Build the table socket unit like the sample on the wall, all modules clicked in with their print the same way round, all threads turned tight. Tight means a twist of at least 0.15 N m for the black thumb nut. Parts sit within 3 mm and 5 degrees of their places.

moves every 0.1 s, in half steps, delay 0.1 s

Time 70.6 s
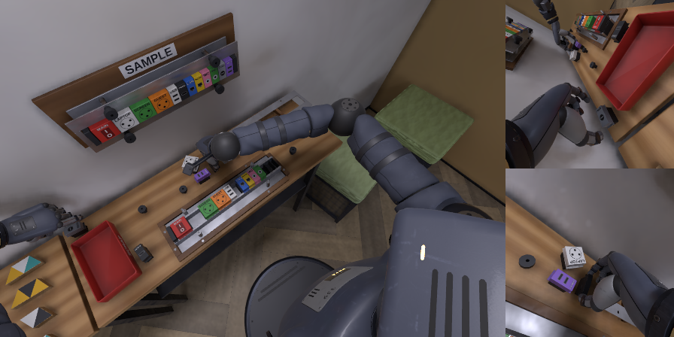C562 R463668347500600500439500580025t515518624i515573625m507544572r490540564l479539558e557616347 L367659293483594530414500450045t514494624i515412625m507456574r490460566l478461559e412614220

R500466500t501521496i502480495m500500497r500500497l501500497
R502440499m500500497r500500497
R513424499t502521496m500500497l500500498e510456505 Le500502500
R555436498m500500497r499500497l500500498e548460518 Le499494498
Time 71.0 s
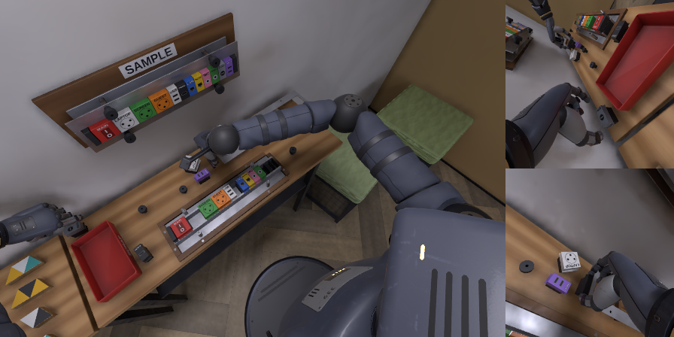C562 R464657347500600500439500580025t515518624i514573625m507544568r491540561l479539555e558610347 L367659293483594530414500450045t514494624i515412625m507456574r490460566l478461559e412614220

R600460498e591476529
R629482500m500500497r500501497l500501498e615494531
R637492501e627500524
R636500497m500500497r500501498l500501498e627502513
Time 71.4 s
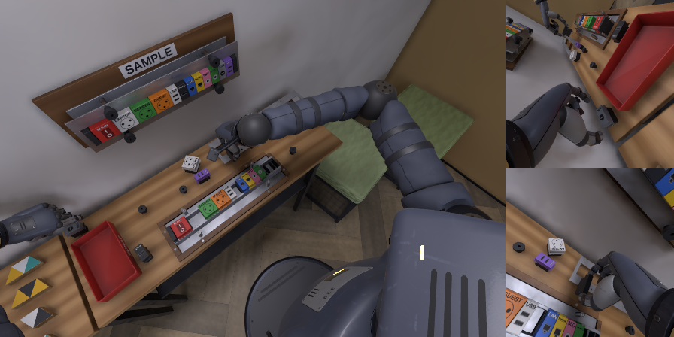C562 R488651347499600500440499580025t515518624i514573625m507544565r490541558l479540553e580607353 L367659293483594530413500450045t514494624i515412625m507456574r490460566l478461559e412613220

R632502496e627502502
R614502497e611502494
R592504499t501521495m500501499r500501499l500501499e590504489
R559512499
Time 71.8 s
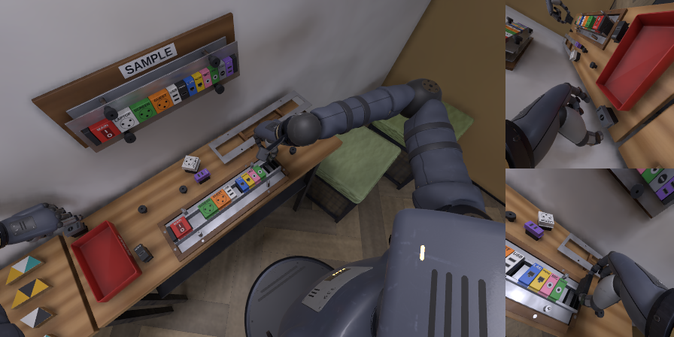C562 R512651346499600500440499580025t515518624i514573625m507544563r490541557l478541551e604608352 L367659293483594530414500450045t514494624i515412625m507456574r490460566l478461559e412613220

R530520499
R510516498r499502499
hold
hold
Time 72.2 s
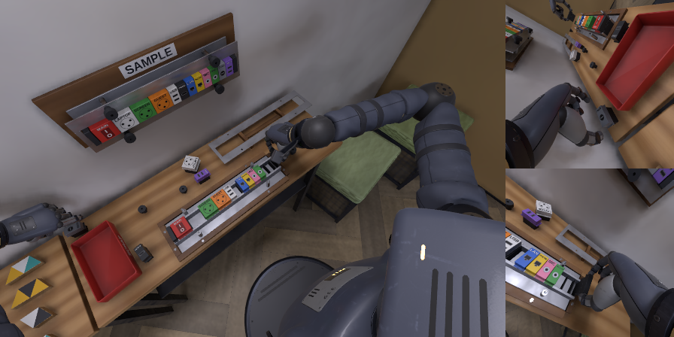C562 R516654346500600500439500580025t515519624i514573625m507545562r490543555l478542551e608609351 L367659293483594530414500450045t514494624i515412625m507456574r490460566l478461559e412613220

R500500500
R500502500
R499510503500498500500
R499518503499496498500
R499524503
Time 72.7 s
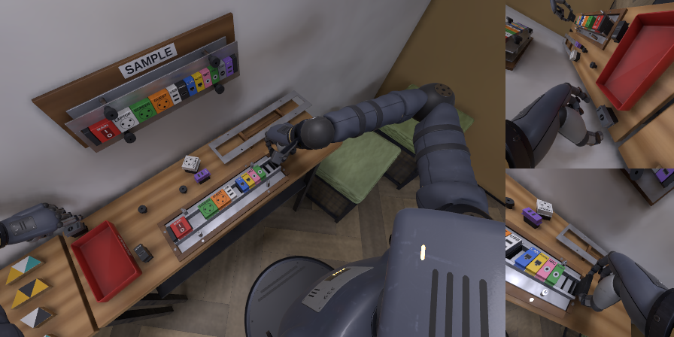C562 R516656346501600500438501579025t515519624i514573625m507545562r490543555l478542551e608610351 L367659293483594530414500450045t514494624i515412625m507456574r490460566l478461559e412613220

R498528501
R500530500
R500530500
R502532499
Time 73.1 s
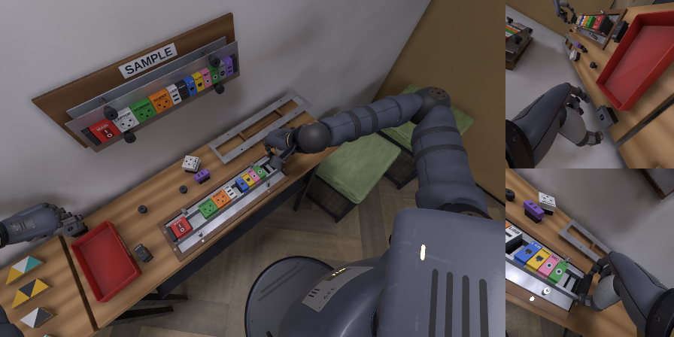C562 R515662346501600500438501578025t515519624i514573625m507545562r490543555l478542551e608614351 L367659293483594530414500450045t514494624i515412625m507456574r490460566l478461559e412613220

R502534499503502501500
R500534500
R499534498e498508501
R502534499e500508500
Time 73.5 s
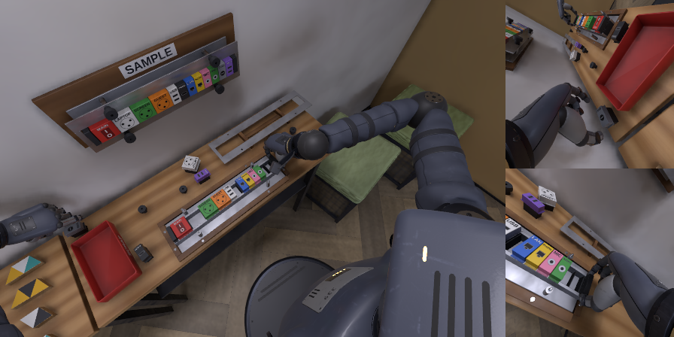C562 R515666346499600502439498579025t513519624i514572625m507545562r490543555l478542551e608616351 L367659293483594530414500450045t514494624i515412625m507456574r490460566l478461559e412613220

R502530499497500497500
hold
hold
R504514499t503516498i503485498 L499514503t501494501i500506501
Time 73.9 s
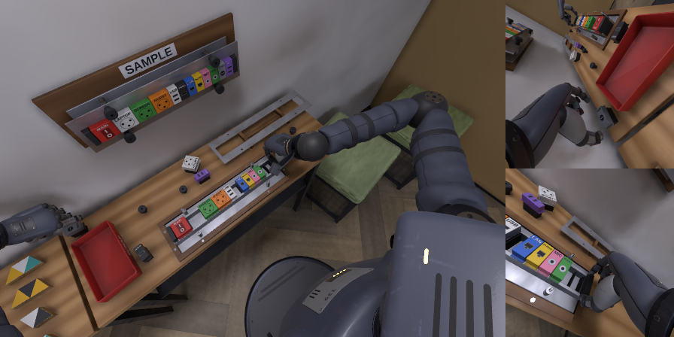C562 R515667346499600502439498579025t513518624i514572625m507545562r490543555l478542551e608616351 L367659293483594530414500450045t514494624i515412625m507456574r490460566l478461559e412613220

R504502499t501505500i501495500 L497524503
R502500499t500499500i500500499 L497532503i500506500
R502500499t499497500i499501500 L498532501t500497500i500504500
R502488499t499497500i499502500 L499526498i500505500
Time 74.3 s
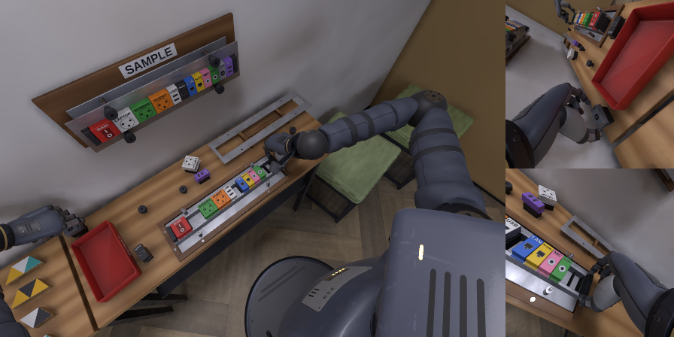C562 R515666346501600501439500579028t513517624i514575625m507545562r490543555l478542551e608615351 L367665293483594530413500450035t515488625i515420625m507456574r490460566l478461559e412616221

R501470502t500496500i500503500 L500518500t500498500i500505500
R500446506499498498500t501490500i501512500m500499505r500498504l500498504 L500508500t500497500i500505500
R501434519503492497500t502492500i501511500m500498507l500499503 Lt500496500i500505500
R501448558508478493500m500499508r500498507l501498506 Lt500496500i500505500
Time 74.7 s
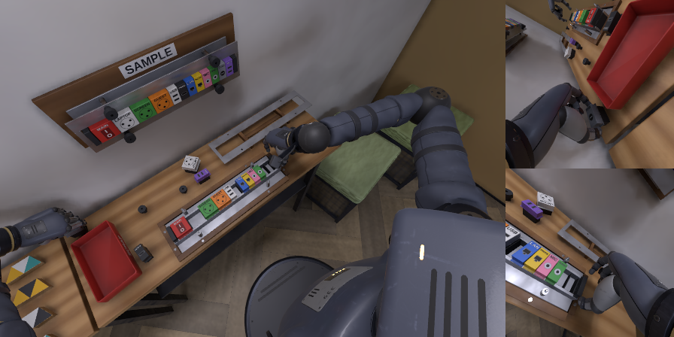C562 R516657348502600501437500578041t514508624i514585625m507544567r490541559l478540553e609611351 L367668293483594530414500450029t515485625i515426626m507456574r490460566l478461559e412617221

R499472597512462487500m500500506r500500504l501499504e523478493 Lt500496500i500506500
R500490622516454485500m500500504r500500502l500500503 Lt500496499i500505499
R500496629520450486500m499500503r500500502l500500502 L501498502t501487498i502512497m500500497r500499498l501499498
R501498624521450488500r500500502 L500486500t501480496i502518495r500500497
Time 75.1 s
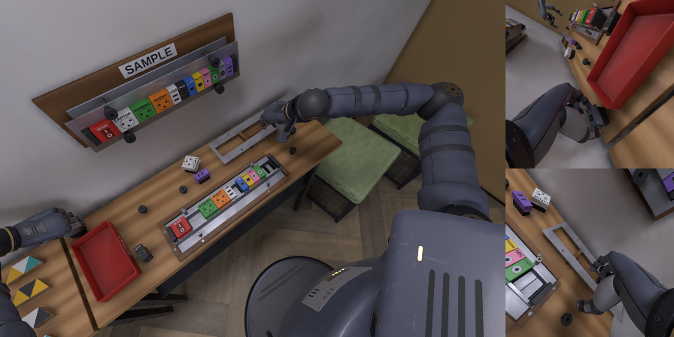C562 R516653372510599514416501555043t515507624i515587625m506543573r490541563l478540558e612608350 L367668293483594530414500450026t515484624i515428625m507456573r490460565l479461559e412617221

R502500617521454492500m500500501r500500502 L502468499t501479496i502519495m500500497r500500497l501500497
R502500600519460495500r500500502l501500501 L502444499t501478496i502520495m500500497r500500497l501500498e497470497
R503500580518468495500 L507430502500498500500m500500497r500500497l500500498
R501500553512478498500r500499501 L532440511500490500500m500500497r500500497l500500498
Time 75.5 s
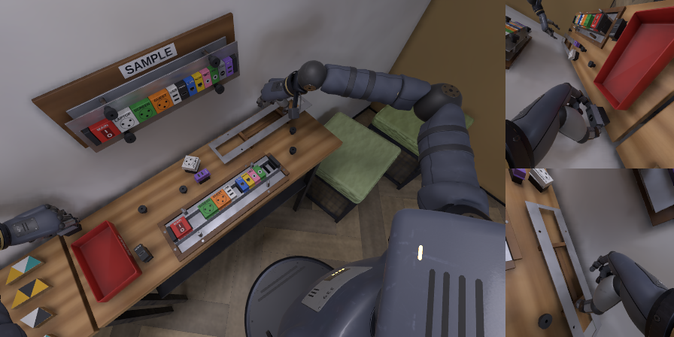C562 R516652394509595529404500528044t515507624i515587625m506543574r490541565l479539559e611609351 L367657293483594530414500449025t515483624i515428625m507456569r490460561l479460556e412612220

R501500532508486499500 L559462520500480500500m500500497r500500497l500500498
R501498519504492500500 L578476526500472500500
R501498508502496499500 L598486531500466500500m500500497r500499497l500499498
L613496538500462500500e506492442
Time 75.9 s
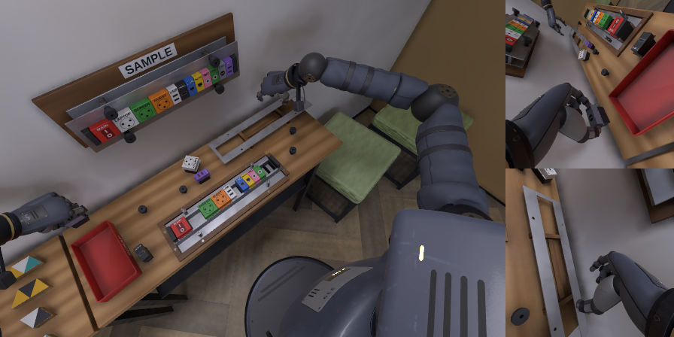C562 R516652399507594533402500521044t515507624i515587625m506543574r490540566l479539559e610610351 L382651298477594525425499434025t515483624i515428625m507456566r490460558l479460553e412611205

R500500500 L625500542502460499500e505488462
L631500544501458497500m500499498r499499499l500499499e502486484
L631500544501458497500
L628498543502458499500
